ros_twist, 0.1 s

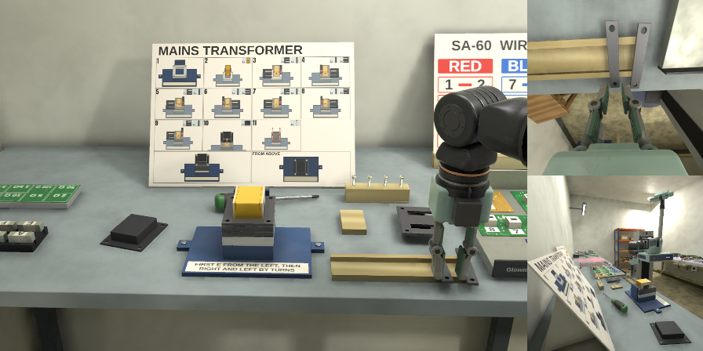R 346 -426 41, 0 0 -100, -100 1 0, 22. Base. Camera 566 285 505, 6 -91 -41, -100 -6 -2

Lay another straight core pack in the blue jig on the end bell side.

twist: {linear: {x: -0.002, y: -0.001, z: -0.030}, angular: {x: 0.00, y: -0.01, z: 0.10}}
gripper: {position: 0.022}
cmd_vel: {linear: {x: 0.000, y: 0.000}, angular: {z: 0.00}}
